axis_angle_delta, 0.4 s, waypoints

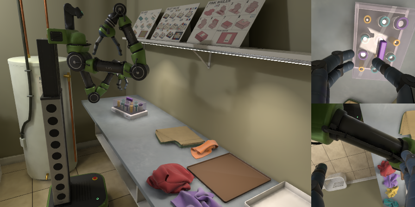R 232 -343 1480, 0 0 -100, 100 0 0, 126, tips 0 -75 146, 12 74 147, -12 74 147. L 444 256 1107, 0 -1 -100, 89 45 0, 31, tips 0 25 145, 12 -24 147, -12 -24 147. Base. Camera 67 -1573 1590, 34 88 -32, 94 -35 5

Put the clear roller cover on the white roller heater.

right position: 0.1 0.0 0.0
left position: -0.2 0.0 0.2; rotation: 0.12 0.99 0.03 0.1; thumb: 0.0 0.0 0.0; index: 0.0 0.0 0.0; middle: 0.0 0.0 0.0
base: 0.0 -0.1 0.0
